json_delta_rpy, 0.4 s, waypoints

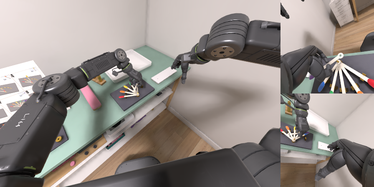R 421 -240 1074, 0 0 -100, 100 0 0, 81, tips 13 -10 103, 18 89 104, 3 90 105, -11 90 102, -24 88 86. L 538 -68 908, -2 1 -100, 42 91 0, 1, tips 15 -29 90, 16 -47 92, 6 -38 53, -8 -35 47, -18 -35 43. Base. Camera 129 -16 1336, 62 -12 -77, -18 -98 0

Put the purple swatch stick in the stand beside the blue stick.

{"right": {"position": {"x": -0.2, "y": 0.0, "z": -0.2}, "rotation": {"roll": 0.1, "pitch": 0.0, "yaw": 0.0}}, "left": {"position": {"x": 16.6, "y": -29.5, "z": -22.2}, "rotation": {"roll": -0.1, "pitch": -0.9, "yaw": -3.0}, "grip": 0.00, "thumb": {"thumb_x": 0.7, "thumb_y": -4.2, "thumb_z": -2.5}, "index": {"index_x": 0.8, "index_y": 4.6, "index_z": -2.3}, "middle": {"middle_x": 0.0, "middle_y": 0.0, "middle_z": -0.1}, "ring": {"ring_x": -0.1, "ring_y": 0.7, "ring_z": 0.6}, "little": {"little_x": 0.3, "little_y": -0.1, "little_z": 0.1}}, "base": {"forward": -0.1, "left": 0.0, "turn_left": 0.0}}
